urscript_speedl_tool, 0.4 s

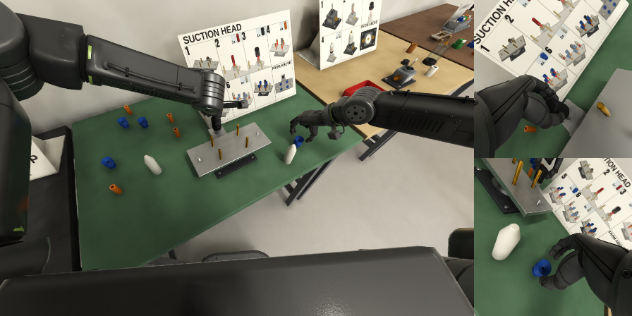R 214 456 386, 0 100 0, -73 0 69, 41, tips 13 12 104, 20 66 106, 5 67 105, -8 34 55, -18 33 50. L -66 414 413, 0 100 -1, 18 0 -98, 24, tips 14 -22 104, 19 -58 105, 5 -58 105, -8 -34 54, -18 -33 48. Base. Camera 507, 0 84 54, 100 0 0

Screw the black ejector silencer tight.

speedl(in_tool([0.000, 0.000, 0.000, 0.00, 0.00, 0.00]), a=5) # right
rq_move(124) # right
set_thumb([0.000, 0.000, 0.000]) # right
set_index([0.000, 0.000, 0.000]) # right
set_middle([0.000, 0.000, 0.000]) # right
set_ring([0.000, 0.000, 0.000]) # right
set_little([0.000, 0.000, 0.000]) # right
speedl(in_tool([-0.004, 0.001, 0.001, -0.02, -0.01, 1.73]), a=5) # left
rq_move(230) # left
set_thumb([-0.001, -0.012, -0.004]) # left
set_index([-0.001, 0.004, -0.002]) # left
set_middle([0.000, 0.003, -0.001]) # left
set_ring([0.000, 0.000, -0.004]) # left
set_little([0.001, 0.000, -0.005]) # left
set_base([0.000, 0.000, 0.000])
